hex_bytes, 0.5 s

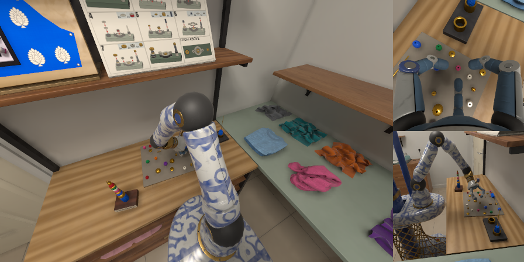R -39 611 511, 51 70 49, 44 27 -86, 42, tips 0 -29 133, 25 14 133, -25 14 132. Base. Camera 1500, 0 69 72, 100 0 0

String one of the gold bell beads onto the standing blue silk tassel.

4508B35C45B4502A3FB4A800800800800800800800800800800800800
